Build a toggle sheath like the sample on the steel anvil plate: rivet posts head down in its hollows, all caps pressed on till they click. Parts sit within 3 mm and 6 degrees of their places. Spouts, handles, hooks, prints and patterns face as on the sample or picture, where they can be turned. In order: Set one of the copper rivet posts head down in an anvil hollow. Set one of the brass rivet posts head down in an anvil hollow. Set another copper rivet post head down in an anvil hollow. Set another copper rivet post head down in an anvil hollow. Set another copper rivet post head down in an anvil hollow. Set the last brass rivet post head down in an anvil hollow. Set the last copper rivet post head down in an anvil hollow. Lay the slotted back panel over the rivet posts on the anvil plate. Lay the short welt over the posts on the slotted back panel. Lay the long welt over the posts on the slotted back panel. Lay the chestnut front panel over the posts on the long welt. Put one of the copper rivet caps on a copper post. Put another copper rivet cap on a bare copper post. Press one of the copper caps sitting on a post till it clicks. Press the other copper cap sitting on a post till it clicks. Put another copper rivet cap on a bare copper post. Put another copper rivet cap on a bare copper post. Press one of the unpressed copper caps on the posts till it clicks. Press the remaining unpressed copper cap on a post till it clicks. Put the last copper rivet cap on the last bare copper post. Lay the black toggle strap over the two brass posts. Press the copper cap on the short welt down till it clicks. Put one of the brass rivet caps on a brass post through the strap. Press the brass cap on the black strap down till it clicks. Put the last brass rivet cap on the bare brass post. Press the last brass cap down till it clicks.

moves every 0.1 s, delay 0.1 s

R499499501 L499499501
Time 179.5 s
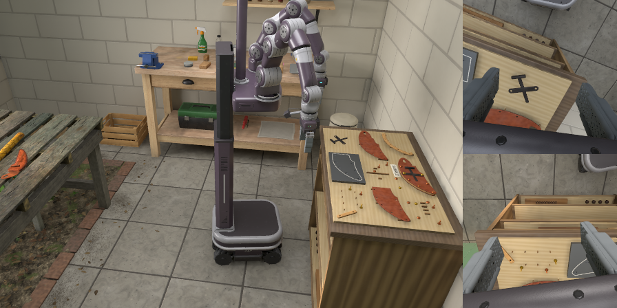C531 R585704608500600501496499600094e567592649 L621706735500600500495500600094e586592757

B502497499
B505490496
L500500500 B511480492
B516470489
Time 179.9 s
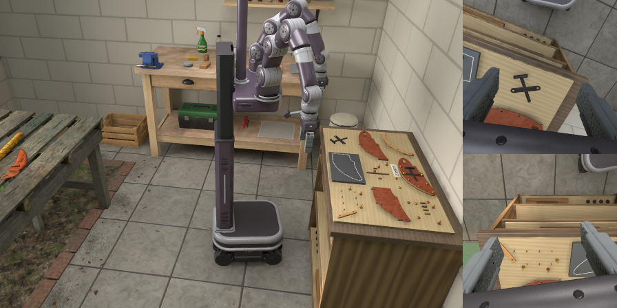C531 R585703606500600500497500600094e568592647 L622706733500600500496500600094e587592755

B521460486
B525453483
B528447480
B530443478
